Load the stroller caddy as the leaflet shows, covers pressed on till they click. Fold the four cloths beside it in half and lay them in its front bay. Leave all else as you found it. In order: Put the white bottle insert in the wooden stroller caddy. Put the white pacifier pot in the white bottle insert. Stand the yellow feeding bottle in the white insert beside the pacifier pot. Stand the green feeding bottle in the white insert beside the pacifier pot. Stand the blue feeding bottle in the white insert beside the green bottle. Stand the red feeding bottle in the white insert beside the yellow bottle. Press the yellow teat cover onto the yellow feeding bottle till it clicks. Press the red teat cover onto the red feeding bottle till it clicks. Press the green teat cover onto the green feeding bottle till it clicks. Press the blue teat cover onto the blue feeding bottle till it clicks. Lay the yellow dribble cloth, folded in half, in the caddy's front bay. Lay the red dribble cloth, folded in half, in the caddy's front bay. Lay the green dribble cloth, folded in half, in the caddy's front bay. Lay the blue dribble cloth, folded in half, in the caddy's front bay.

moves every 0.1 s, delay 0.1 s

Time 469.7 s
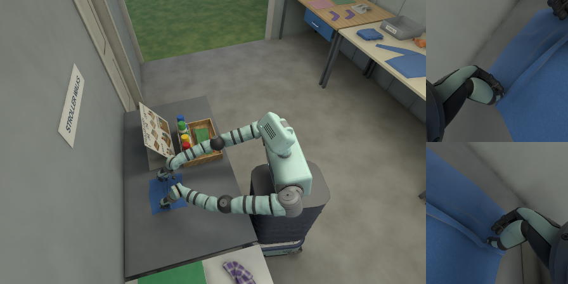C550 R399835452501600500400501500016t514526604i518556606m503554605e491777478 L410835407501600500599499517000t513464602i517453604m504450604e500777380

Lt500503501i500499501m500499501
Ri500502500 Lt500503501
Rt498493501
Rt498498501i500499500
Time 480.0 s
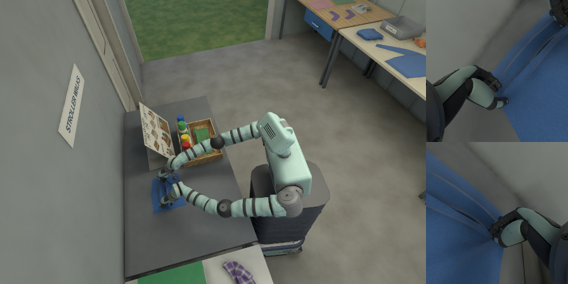C550 R400835452500600499400500500000t511538601i522540604m504548603e491780482 L411832407500600500598500518024t513479604i517442605m504442605e500778375

R503499501
R504497501t504511495i495491496m500497499 Lt500506500i500495500m500494500
R504494501 L503498500t500511500i500489500m500489500
R504491501500499500500i498489495 L504497500
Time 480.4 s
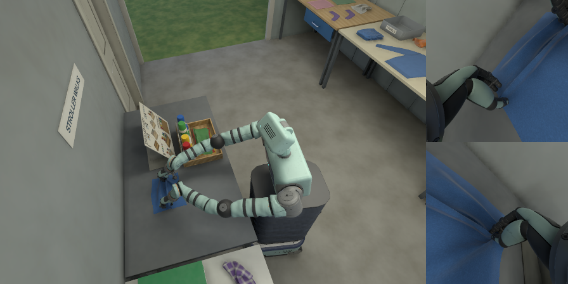C550 R400835452500600500400500500000t509538601i518542604m503549604e491780484 L411832407500600500598500518033t513483604i517438605m504437605e500778375

R504490500500498500500i499488495m500496499 L504496500t500507500
R504490500t506512495
R504490500500499501500 L504497499
R504490500 L504497499500500501500
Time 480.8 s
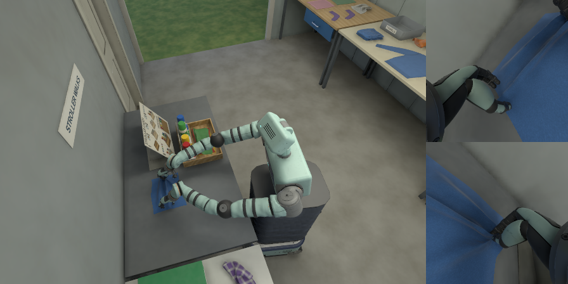C550 R400831452499600500400499498000t506537601i514541605m503549604e491779487 L412831407500600499598500518045t513490604i517431605m504432605e500779373

R503491501501499500500 L504497500
R503492500
R503495500
hold
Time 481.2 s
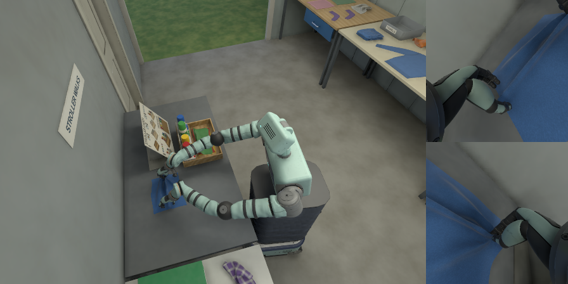C550 R401828452499600500400499497000t507537601i515541605m503549604e490779488 L412831407499600499598501518046t513490604i517431605m504431605e500779372

hold
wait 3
L502501501
L501505502501499500500
L501506503501498500500
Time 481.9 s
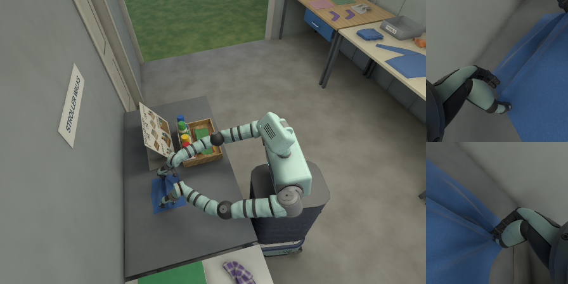C550 R401828452499600500400499497000t507537601i515541605m503549604e490779488 L412832408499600500598501518046t513490604i517431605m504431605e500779373

L501505503500498500500
L501502501
hold
hold
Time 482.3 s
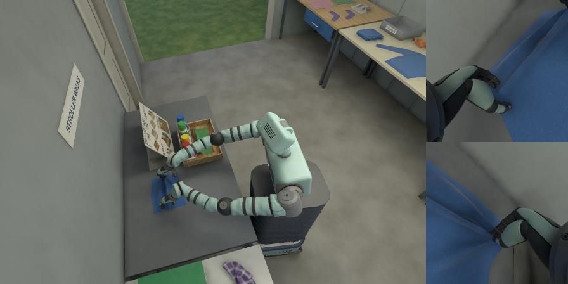C550 R401828452499600500400499497000t507537601i515541605m503549604e490779488 L411835409499600500598501520046t513490604i517431605m504432605e500779378

hold
L503499499
L503500499
L504501500
hold
L503501499
